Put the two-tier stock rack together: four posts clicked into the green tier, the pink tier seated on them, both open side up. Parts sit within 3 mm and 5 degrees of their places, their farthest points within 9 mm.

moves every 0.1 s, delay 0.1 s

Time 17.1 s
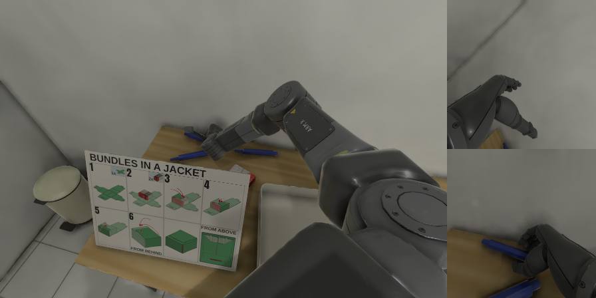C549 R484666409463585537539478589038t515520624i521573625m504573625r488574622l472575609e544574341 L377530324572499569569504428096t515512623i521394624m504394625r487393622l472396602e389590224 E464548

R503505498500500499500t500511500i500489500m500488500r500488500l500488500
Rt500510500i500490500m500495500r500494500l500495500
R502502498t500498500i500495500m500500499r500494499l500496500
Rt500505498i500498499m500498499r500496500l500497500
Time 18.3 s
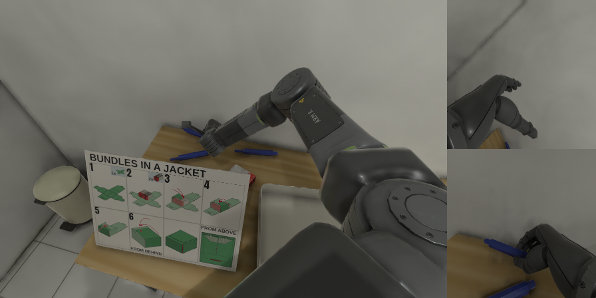C549 R483653406464585537539477589016t516530624i521562625m504562625r487560622l472560609e549565343 L377530324572499569569505428096t515512623i521394624m504394625r487393622l472396602e389590224 E464548

R500460488498498500500t499515495i500493497
R501464487496496499500t500516494i500492497m501494498r500498499
R503469485493493498500t500516495e510481500
R505476483491491497500t499510497i499495498m501495498r500499500e513488499
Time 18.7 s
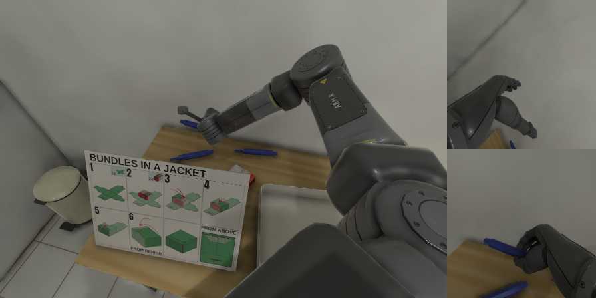C549 R483639401463587533535480591016t516531624i521562625m504562625r487560622l472560609e555556344 L377530324572499569569505428096t515512623i521394624m504394625r487393622l472396602e389590224 E464548

R508483480489488497500i499494498m500495498e515489498
R512489475488486497500e518493497
R516491472488486497500t499511497r500498499e519495496
R519496470488486497500t498510497i500495498e522501494
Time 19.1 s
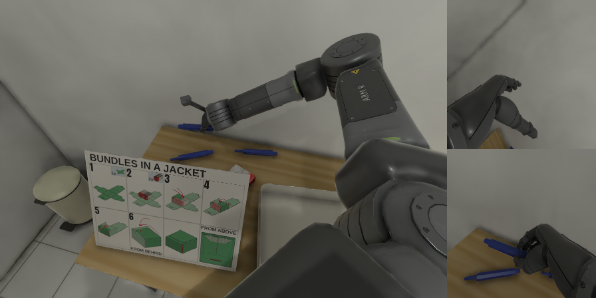C549 R486632392463592513519493598016t516531624i521562625m504562625r487560622l472560609e567550342 L377530324572499569569505428096t515512623i521394624m504394625r487393622l472396602e389590224 E464548

R518496472490487498500i500495499e518501495
R516499476492488499500r501500500e510500497
R513500481494491499500e502497499 Le501495508
R509500488496494499500
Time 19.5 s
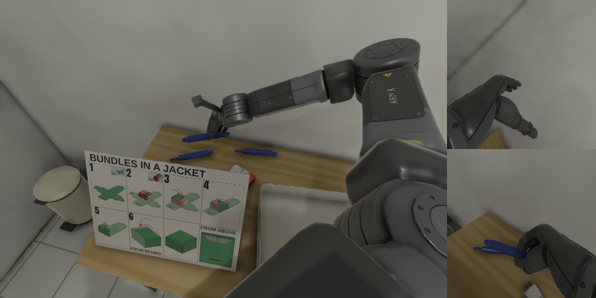C549 R491631381465594495502506600016t515531624i521562625m504562625r487560622l472560609e580551337 L377531324572499569569505428096t515512623i521394624m504394625r487393622l472396602e389591224 E464548

hold
R503501498
hold
hold
hold
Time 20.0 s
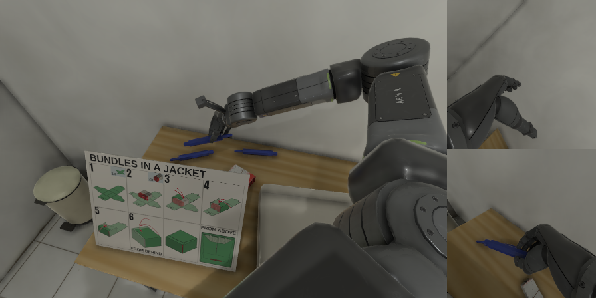C549 R493631379466594491498508600016t515531624i521562625m504562625r488560622l472560609e582550336 L377531324572499569569505428096t515512623i521394624m504394625r487393622l472396602e389590224 E464548

hold
R504501498
R505502498
hold
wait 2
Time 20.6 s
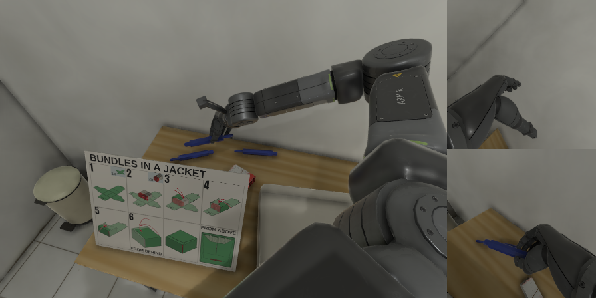C549 R494631379466594492498508600016t515531624i521562625m504562625r488560622l472560609e583550336 L377531324572499569569505428096t515512623i521394624m504394625r487393622l472396602e389590224 E464548

hold
B497497498
B493491493
B488485488
R506500498 B483479484
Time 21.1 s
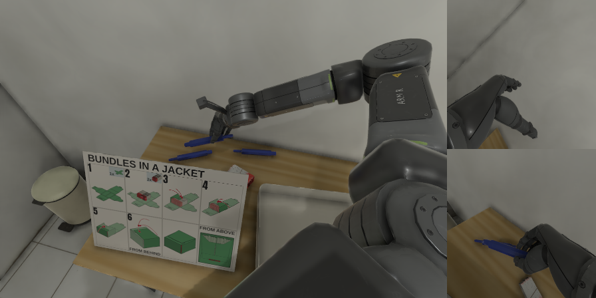C549 R494631378467594491498509600016t515531624i521562625m504562625r488560622l472560609e585550335 L377531324572499569569504428096t515512623i521394624m504394625r487393622l472396602e390590223 E464548

B478473480
B474468475
B469464469
B462459463
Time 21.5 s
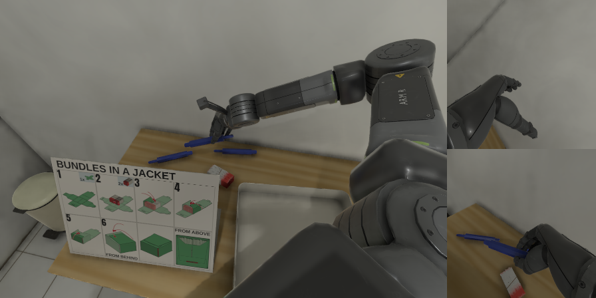C548 R494630379466594492498507600016t515531624i521562625m504562625r488560622l472560609e589551337 L377530323572498569569505428096t515512623i521394624m504394625r487393622l472396602e393591227 E464548

B462455464
B461451463
R502502501500500501500 B459450462
B456448460
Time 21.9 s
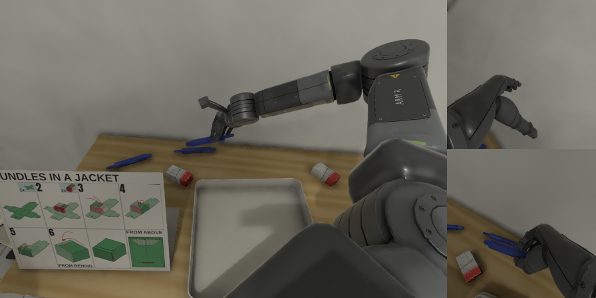C549 R494632381466594491498509600016t515531624i521562625m504562625r488560622l472560609e583551338 L378531327573499569569505427096t515512623i521394624m504394625r487393622l472396602e389590227 E464548

B454447458
B453446457
B452445457
B454446459
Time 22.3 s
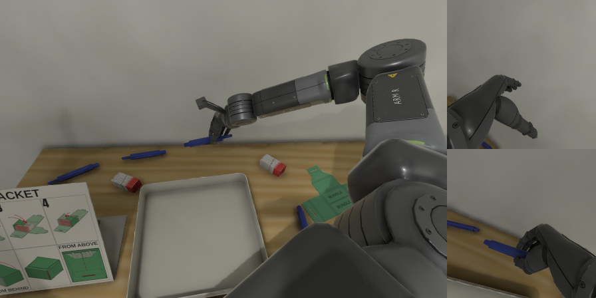C548 R490632382465593492498508600016t515531624i521562625m504562625r488560622l472560609e579551340 L374530327572500569569506428096t515512623i521394624m504394625r487393622l472396602e387591230 E464548

B456448459
B459451461
B461454463
R501499498 B463456466
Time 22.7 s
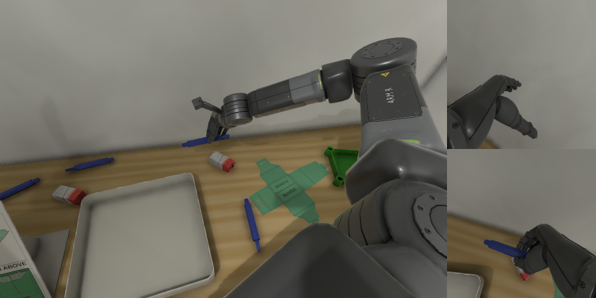C548 R489632382466593491498509600016t515531624i521562625m504562625r488560622l472560609e579551339 L373532327572499569569504428096t515512623i521394624m504394625r487393622l472396602e388591229 E464548

B466460469
B470464472
B474469476
B479475480
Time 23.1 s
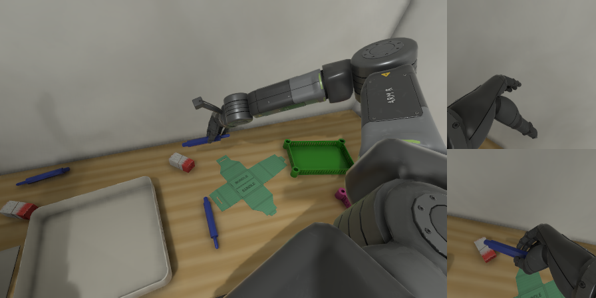C548 R489632382465593491498508600016t515531624i521562625m504562625r488560622l472560609e573551341 L372531327572499569569505428096t515512623i521394624m504394625r487393622l472396602e383591229 E464548

B484480484
B489486489
B493491494
hold
